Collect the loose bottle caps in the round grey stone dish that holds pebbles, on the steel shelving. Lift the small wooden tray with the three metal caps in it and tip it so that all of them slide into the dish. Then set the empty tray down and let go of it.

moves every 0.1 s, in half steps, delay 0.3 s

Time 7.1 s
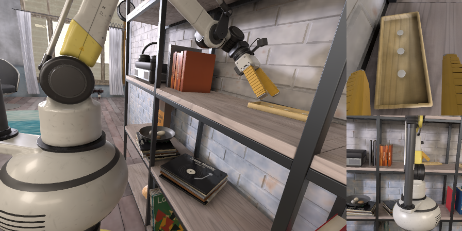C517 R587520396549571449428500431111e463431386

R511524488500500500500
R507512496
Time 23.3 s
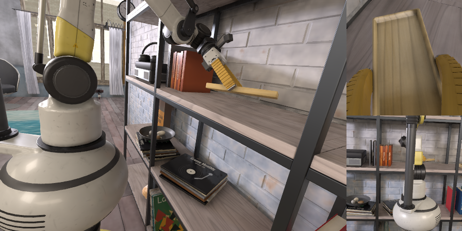C517 R559518399552568449441486421096e442425379

R579524470509518492500
R556526476507512493500
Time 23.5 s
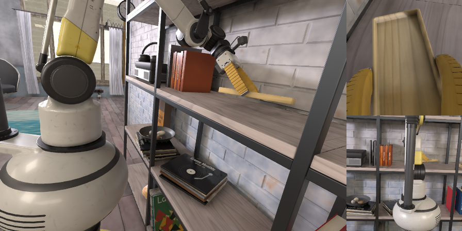C517 R570520394548570447432492427096e450427382

R538530485504508495500
R521530491
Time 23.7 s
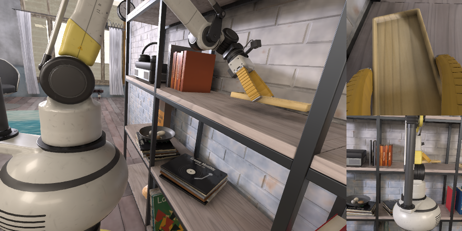C517 R579522390546570446426496432096e459429384

R509524496
R503512498
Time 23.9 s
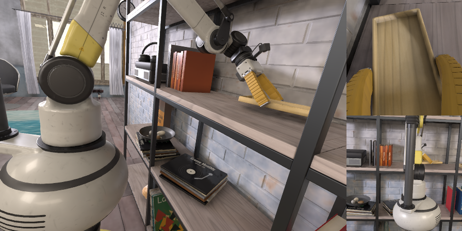C517 R585525388545571446423500436096e464431385

R500502500
hold
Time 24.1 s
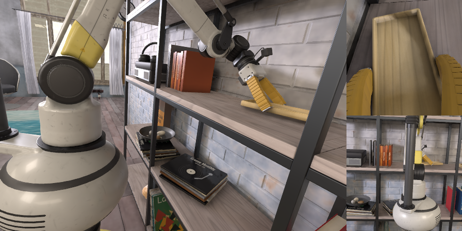C517 R586528387545570445423500436096e468433386

hold
R500500500500500500510
